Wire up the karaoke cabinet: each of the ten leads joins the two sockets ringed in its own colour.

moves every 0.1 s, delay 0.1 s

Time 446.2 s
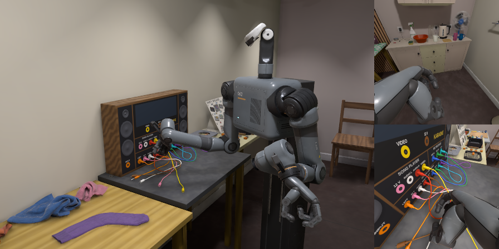C515 R453648648444583496539531587011t517527608i526565609m506544575r487540567e556627633 L580626439466584458412487545011t518473608i526435609m506456575r487460567e625625531

R478525475506485495500e481495522
R474526481507485496500e480496508
R471527489507485497500e481498500
R471526497506485497500
R473523506505487498500
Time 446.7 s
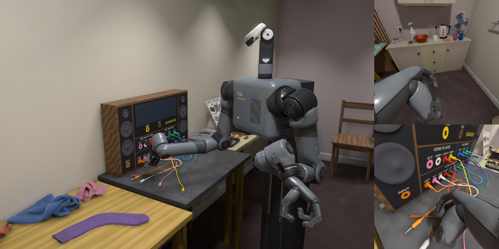C515 R440663636453588492515516598011t517527608i526565609m506544575r487540567e545625641 L580626439466584458412487545011t518473608i526435609m506456575r487460567e625625531

R476520512504490499500
R482514512502494500500
R487509510
R492506506
R496503503
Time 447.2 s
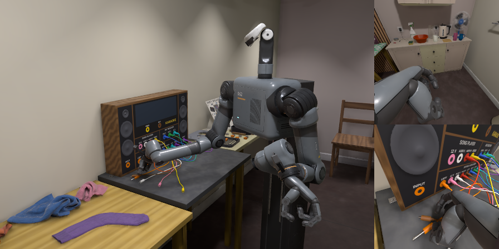C515 R429672641456589491502511599011t517527608i526565609m506544575r487540567e538623643 L580626439466584458412487545011t518473608i526435609m506456575r487460567e625625531

R498501501
R499500501
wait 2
R500500500
hold
R499500500
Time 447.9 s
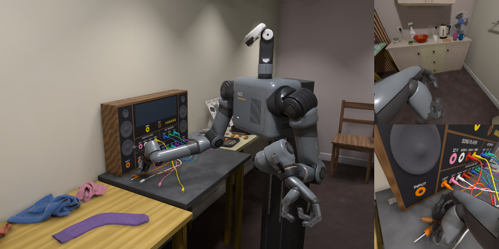C515 R429672642455589491502511599011t517527608i526565609m506544575r487540567e537623643 L580626439466584458412487545011t518473608i526435609m506456575r487460567e625625531

R496501500500501499500
R492502500500502499500
R490503499500503499500
R489502499500503499500
R491504500500503498500
